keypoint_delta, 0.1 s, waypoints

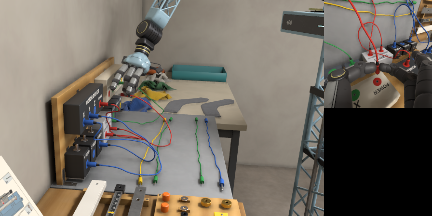R -125 352 1268, -28 83 -48, -12 -53 -84, 4, tips 0 -16 158, 30 93 177, 0 12 161, -30 93 177. Base. Camera 529, 1 30 95, 100 -4 0

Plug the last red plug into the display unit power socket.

R472500501496497498496502506t500511493i500500500m500480487r500500500 B500500500
